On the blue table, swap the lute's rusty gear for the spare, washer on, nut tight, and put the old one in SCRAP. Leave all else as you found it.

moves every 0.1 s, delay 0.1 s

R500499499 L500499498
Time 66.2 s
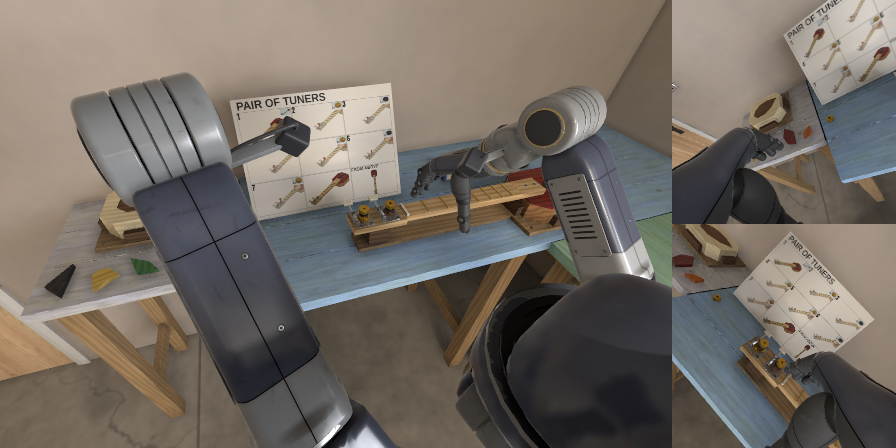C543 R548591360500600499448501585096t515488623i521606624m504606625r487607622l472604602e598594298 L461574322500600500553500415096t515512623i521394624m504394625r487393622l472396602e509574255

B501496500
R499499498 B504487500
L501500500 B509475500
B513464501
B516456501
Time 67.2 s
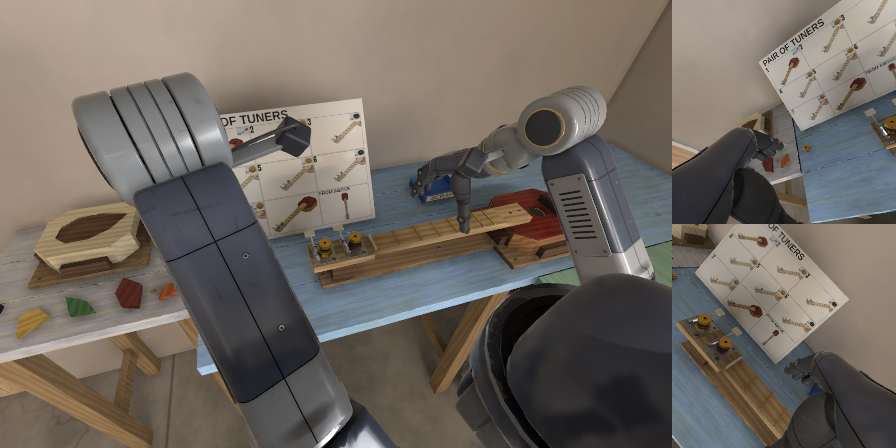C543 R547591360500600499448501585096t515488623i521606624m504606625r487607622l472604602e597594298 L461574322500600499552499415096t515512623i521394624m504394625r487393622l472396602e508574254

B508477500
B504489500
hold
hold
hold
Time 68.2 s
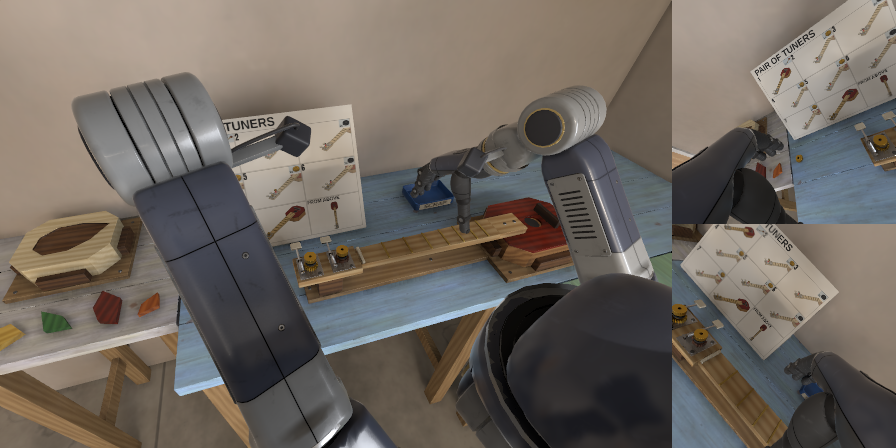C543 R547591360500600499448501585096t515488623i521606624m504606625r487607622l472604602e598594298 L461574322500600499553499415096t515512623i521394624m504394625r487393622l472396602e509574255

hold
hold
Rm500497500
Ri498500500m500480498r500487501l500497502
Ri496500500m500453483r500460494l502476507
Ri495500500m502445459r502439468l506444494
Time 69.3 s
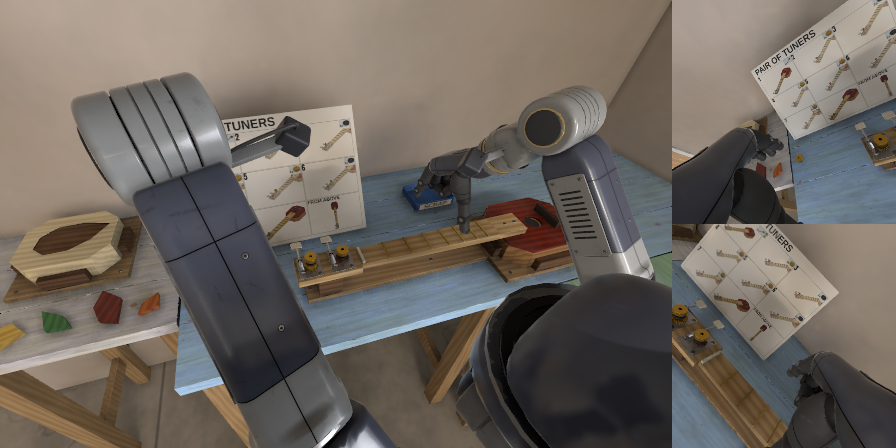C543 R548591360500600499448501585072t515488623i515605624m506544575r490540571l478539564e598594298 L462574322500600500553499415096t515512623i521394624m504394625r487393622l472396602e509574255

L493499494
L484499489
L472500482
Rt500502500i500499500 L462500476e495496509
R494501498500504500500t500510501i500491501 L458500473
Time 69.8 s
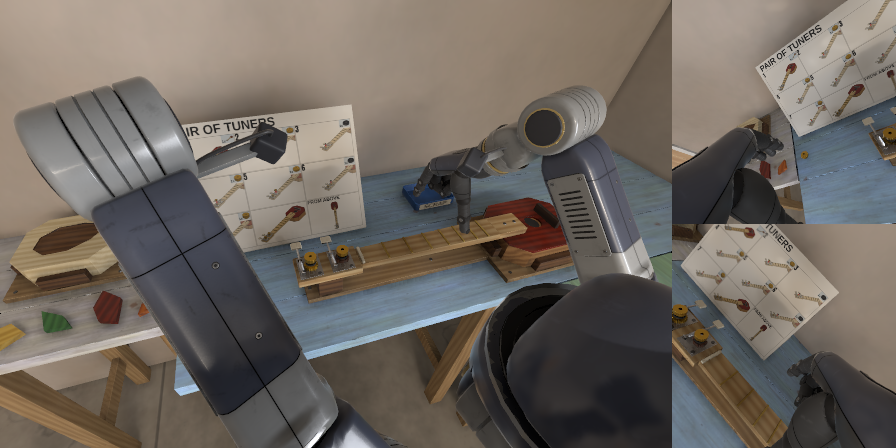C543 R547591360500600499448501585072t515488623i515605624m506544575r490540566l479539559e598594298 L452574316500600500553500415096t515512623i521394624m504394625r487393622l472396602e507573258

R487502497500511500500t500513501i500488501 L457499472
R480504496500516500500t500513498i500485495 L456500471
R474506496501520500500t500512493i500486489 L455500472e482483521
R472507495501522500500t501514484i501486483e492492518 L455499472e485472518
R472507495500522500500t501511485i501489488e495482522 L456499472e483468518
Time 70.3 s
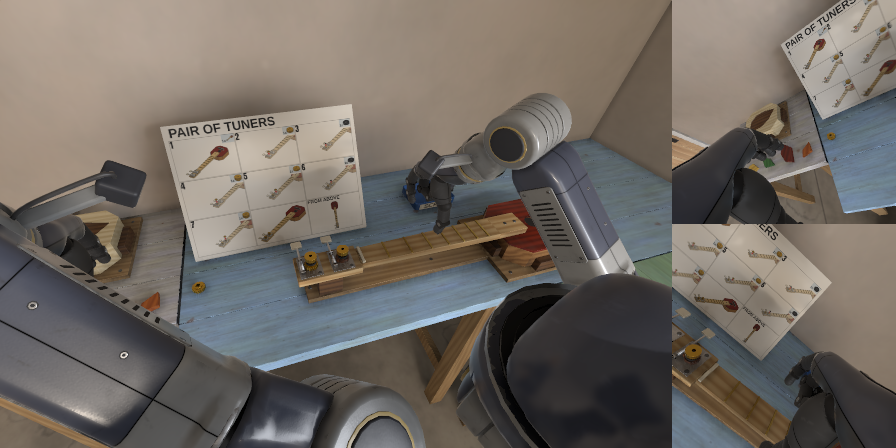C543 R538594359500600500473500596041t516508620i516583617m506544575r490540566l479539559e595593305 L428574302501600500552500415096t515512623i521394624m504394625r487393622l472396602e499564269

R472506495500523500500t501511490i501491494e496471527 L457500471e474473521
R472506495500523500500t499504498i500498500m500500499e492465531 L456500471e466476523
R472507495500522500500t500500499i500499500m500499500e485464534 L456500472
R472507495500522500500t500503499i501496499e478464535 L456499472e452484523
R472507495500523501500t501513496i502486495m500500498r500501498l500500498e470466535 L456499472
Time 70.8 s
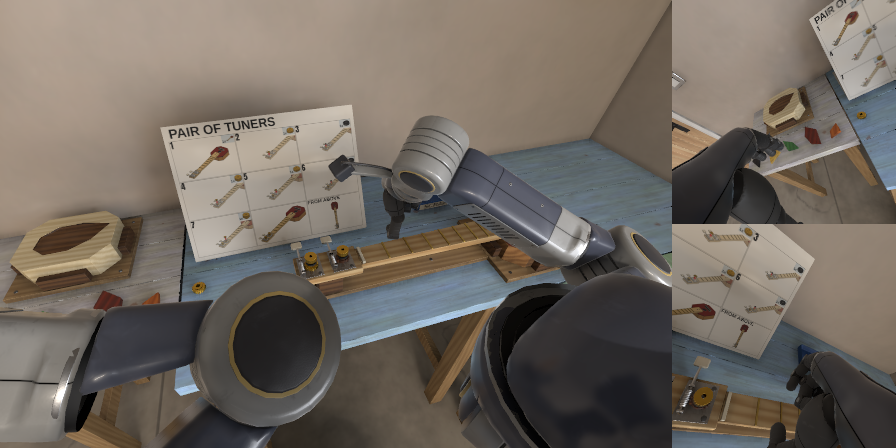C543 R522598357501600500516500599025t516518607i517574608m506543574r490540566l479539559e588574322 L404574287501600500552500415096t515512623i521394624m504394625r487393622l472396602e478550282

R472507496500523501500t500500499i500499500m500500499r500500499l500499500e464469533 L456500471
R472507495500523500500t500498500m500500501r500500501l500500501e459468531 L457500471
R473507495500523500500t500496501m500500501r500500501e459464525 L457499471e450478503
R479512496500522500500e464471517 L457499472e452477499
R488519497500521500500e472483511 L459499474e452484496
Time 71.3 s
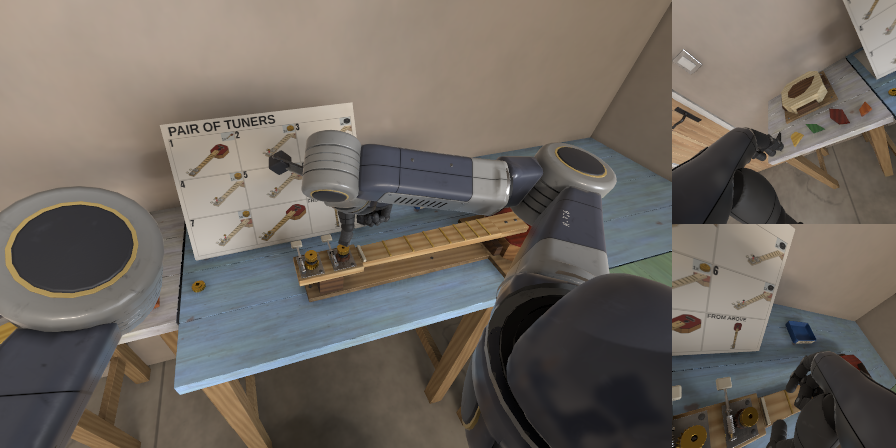C543 R508603356501600500556499583021t517522606i517571608m506543574r490540566l479539559e568557337 L380574271501600500552500415096t515512623i521394624m504394625r487393622l472396602e449538285

R495521498500516501500e482491506 L468500478e460493495
R498516499500508501500e491491502 L478499484e472496495
R501509499e496493501 L488499491e486498497
R502503499e500498500
R501500499500500500500e499499500
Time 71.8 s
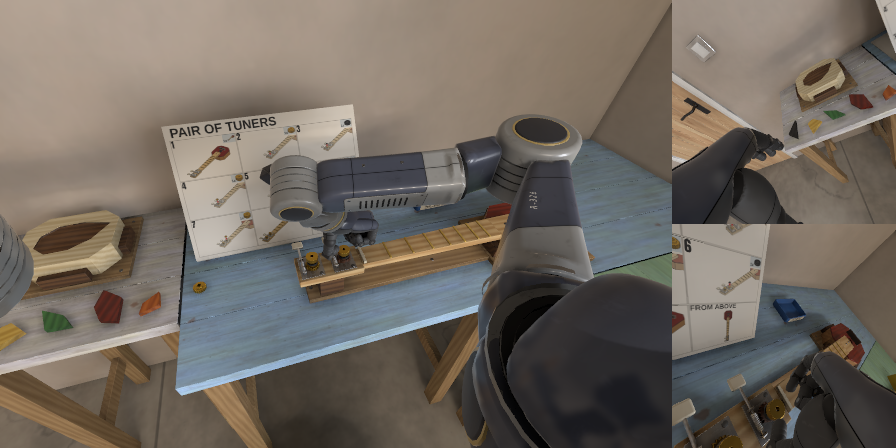C543 R506611355500600500571500570021t517522606i517572608m506543574r490540566l479539560e563553339 L366574263501600500552500415096t515512623i521394624m504394625r487393622l472396602e436535283

hold
L500500499
hold
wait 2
R501499498 L501499498
hold
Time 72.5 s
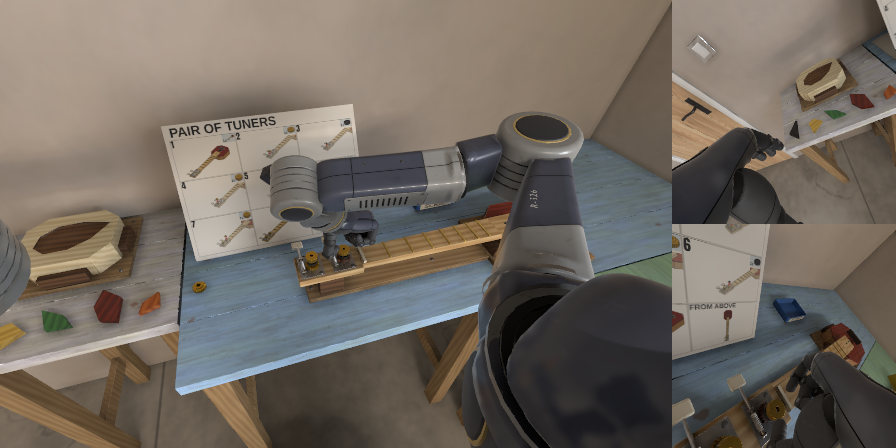C543 R506611355500600500571500570021t517522606i517572608m506543574r490540566l479539560e563552339 L366574263500600500552500415096t515512623i521394624m504394625r487393622l472396602e436535283

R500499499
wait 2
R500500499
R500502498e498496500
R500504498e498493500
R500504498e498493500
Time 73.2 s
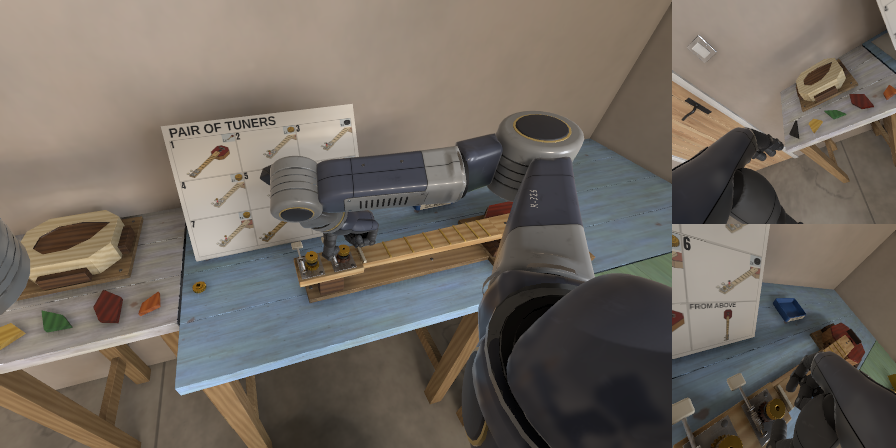C543 R506612355500600500571500570021t517522606i517572608m506543574r490540566l479539560e562550339 L366573263500600500552500415096t515512623i521394624m504394625r487393622l472396602e436535283

R499504499e498496501
R500505499e497494500
R500505499e497493500
R500504498e498493500
R500503499e498494500
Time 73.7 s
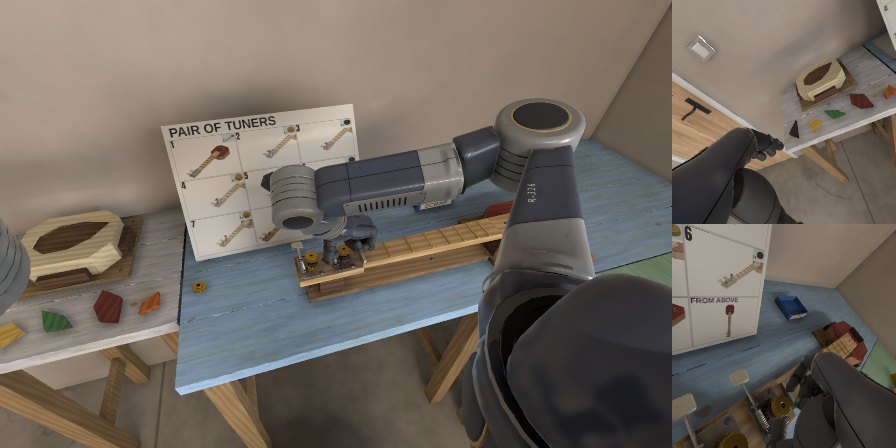C543 R505615355500600500571500570021t517522606i517572608m506543574r490540566l479539560e561547339 L366574263500600500552500415096t515512623i521394624m504394625r487393622l472396602e436535283

R500502499e499497500
R500500499
hold
Rt501506500i501494500
Rt500507500i500496500
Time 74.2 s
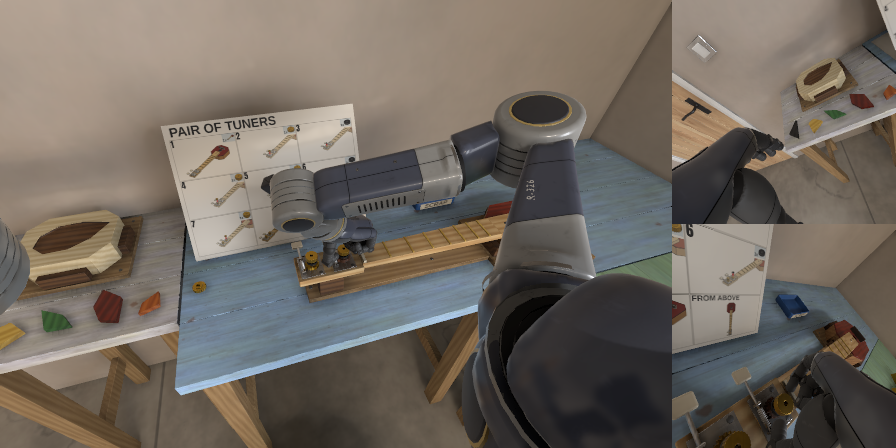C543 R505616355500600500571500570019t517523606i517570608m506543574r490540566l479539560e561546339 L366573263500600500552500415096t515512623i521394624m504394625r487393622l472396602e436535283

Rt500503499i500497499m500500499r500500499l500500499
Rt500501500i500496500m500500501r500501500l500499500
Ri500495500m500500501r500500501
Rt500502501r500500501l500500501
Rt500504500i500500499
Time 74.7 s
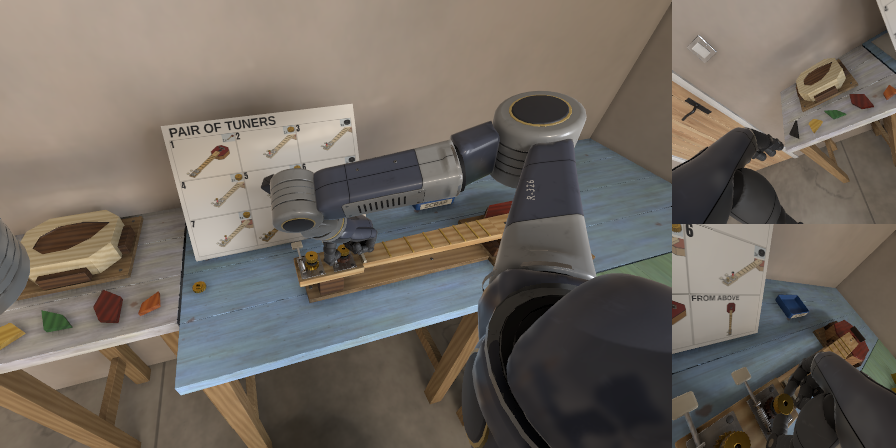C543 R506616355500600500571500570011t517528607i518564608m506543574r490540567l478539560e561546339 L366573263500600500552500415096t515512623i521394624m504394625r487393622l472396602e436535283

Rt500503500i500501500
Rt500501499i500497499m500500499r500500499l501500499
Rt500503498i501493498m500500497r500500497l501500497
Rt501505498i502491497
Rt501506498i501493497m500500497r500500497l501500497
R500499499500498501500t501507497i501493497m500500497r500500497l501501497
R499499499500493501500m500500497r500500497e503494498
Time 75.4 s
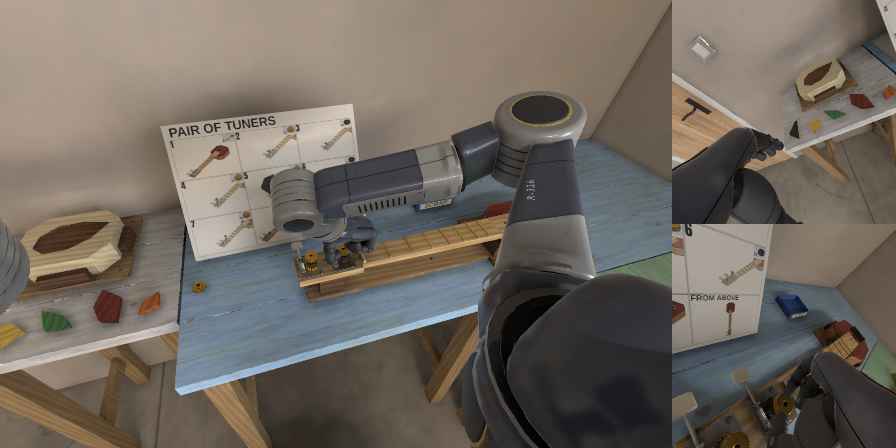C543 R506616355500600500571500570009t517529606i518563607m506543571r490540563l479539556e561546338 L366573263500600500552500415096t515512623i521394624m504394625r487393622l472396602e435535283

R500499499500485500500m500500497r500500497l500500498e510496496
R500499500500472500500m500500497r500500497l500500498e524503492
R500499500500460500500e538507485
R500499500501452500500t500506498m500500497r500501497l500501498
R500499500501449500500e551498468
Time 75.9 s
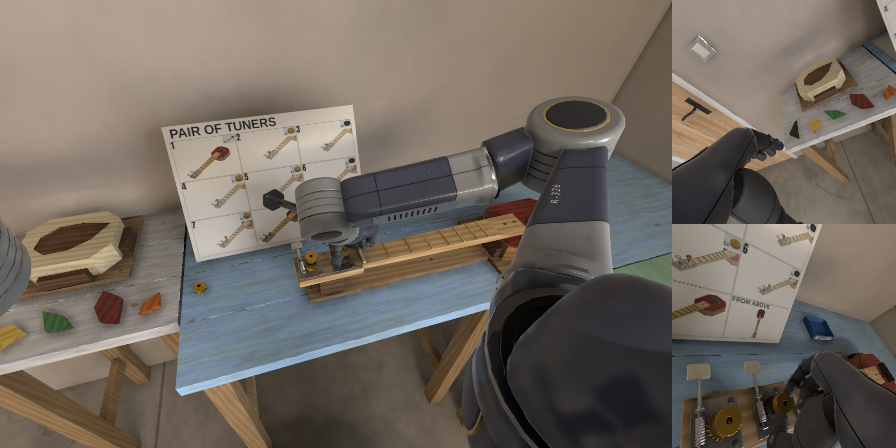C543 R506616355500600500527500596009t518530606i518564608m506543566r490540559l479540553e577547331 L366574263500600500552500415096t515512623i521394624m504394625r487393622l472396602e435535283

R500499499500450500500
R500499499500453500500m500501498r499501499l500501499e536495466
R499499499500459501500
R499499499500466501500
R500499499500469501500m500501499r500502499e509494487
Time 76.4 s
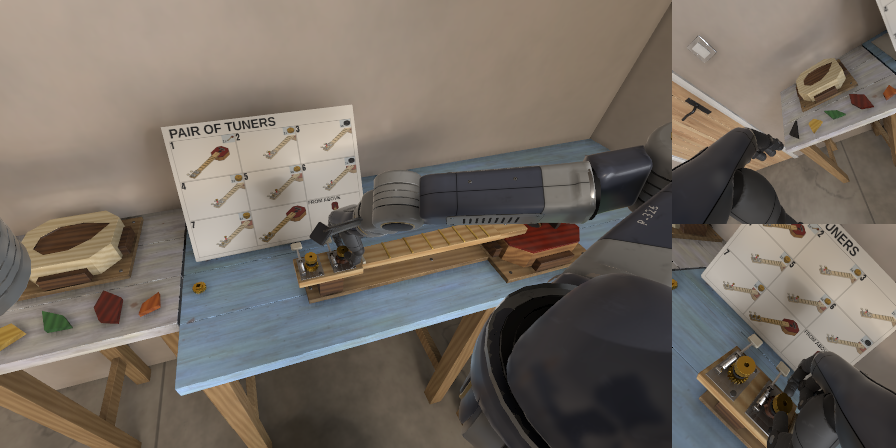C543 R505616356500600499444501583009t518530606i518564608m506544563r490542557l478541551e595544315 L366574263500600500552500415096t515512623i521394624m504394625r487393622l472396602e435535283

R500499499501469500500
R500499500501470500500
R499499500501470500500e507540501 L500500498
R499499500501470500500e505558504
R499499500500464500500e495560509
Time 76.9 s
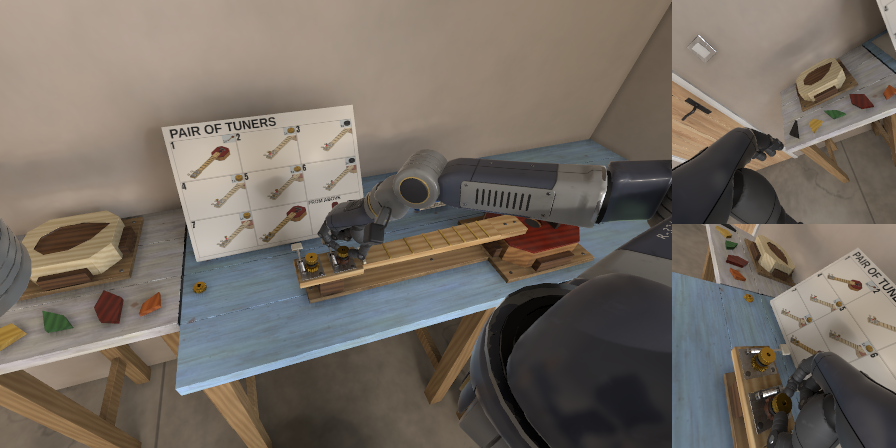C543 R505616356500600500408500538009t518530607i518563608m506545562r490543556l478542551e599558313 L366574263500600500552500415096t515512623i521394624m504394625r487393622l472396602e435535283

R500500499500456499500
R500500499500450499500
R499500498500447499500
R499500498500447500500e460501534
R500500498500448499500e458488533
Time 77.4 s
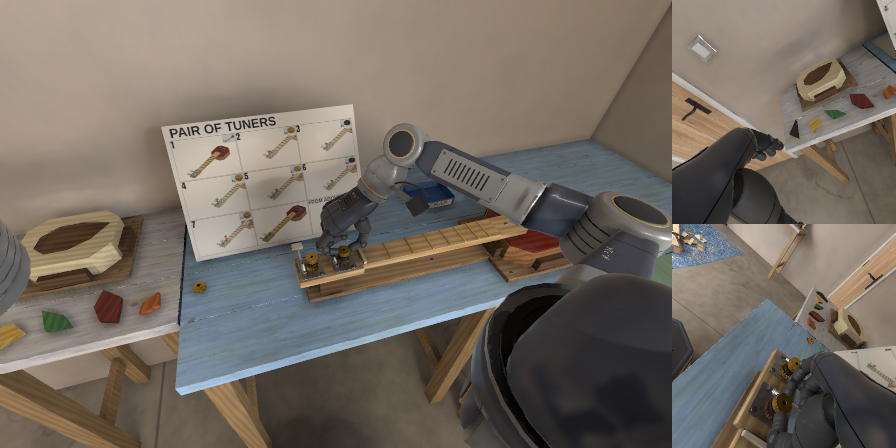C543 R504616356499600500412500452009t518530606i518563608m506545562r490543556l478542551e584571327 L366574263500600500552500415096t515512623i521394624m504394625r487393622l472396602e436535283

R501500498501456499500t500503499i501496499
R501500499501470500500t501500500i500499500e473492517
Rt500498500i500501500
R501499499500505499500t500497500i500502499
R501500500500523500500t499496500i500503499
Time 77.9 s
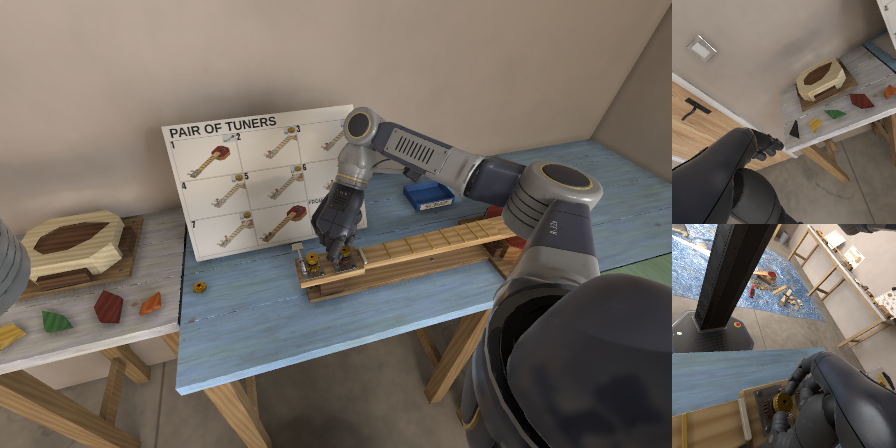C543 R504616355500600500451500413012t518529606i517566608m506545562r490543556l478542551e575567334 L366574263500600500552500415096t515512623i521394624m504394625r487393622l472396602e436535283

R501500500500539500500t499495500i499505499m500499503r500499502l500499501e531505480
R502499500500548500500t499497500m500499506r500500504l500499504
R502498499501552500500r500499505l500499503e537499470
R500498499501553501500m500500506r500499503l501499505e536492468
R500499499500550501500i500499500m500500506r500497504l501499504e528481473
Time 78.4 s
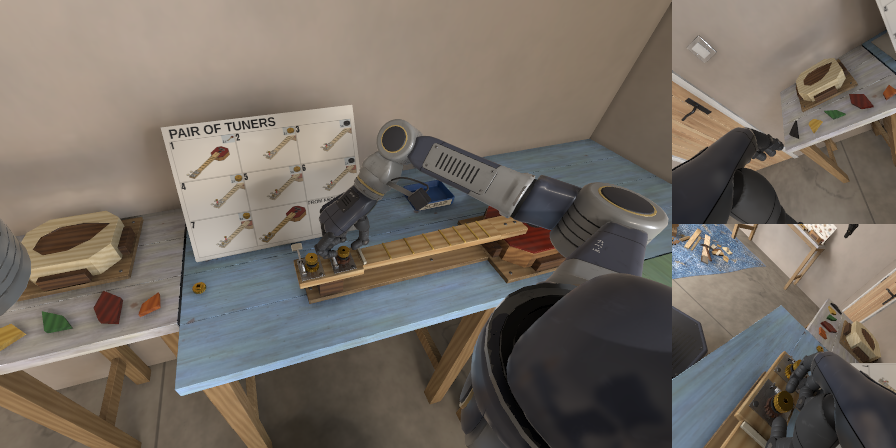C543 R505616356501600500403501476018t517524606i517571607m506544568r490542560l478540554e593567319 L366574263500600500552500415096t515512623i521394624m504394625r487393622l472396602e435535283

R500498499500546501500m500499505l501499504e519468480
R500498499501540501500r500499503l500500502
R501499498501535501500r500500502l500500502
R501500497500533501500l500500501e498475498
R500500497499533500500r500500502e498500504
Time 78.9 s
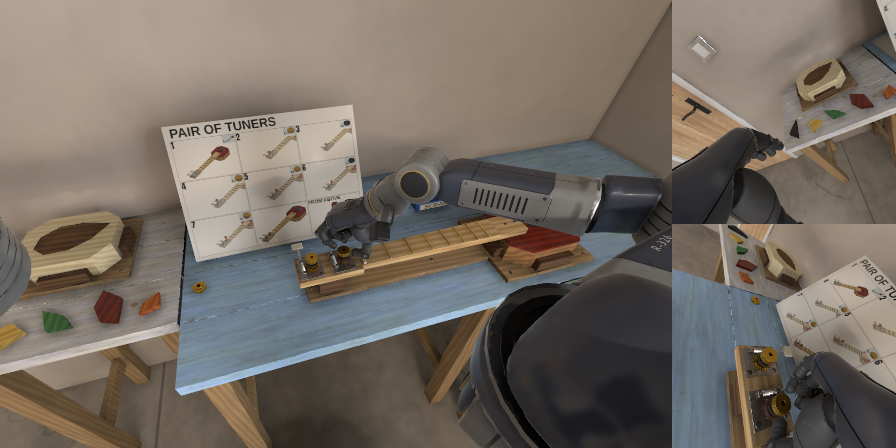C543 R505616356500600500415500553018t517524606i517570607m506543574r490540565l478539559e598551312 L366574263500600500552500415096t515512623i521394624m504394625r487393622l472396602e435535283

R499499497500534500500e495527510
R499499499500536500500e490541515
R500499499500541500500e479545523
R501499498500548500500t500502500i500499500
R500499498500553500500t500505500i500496501
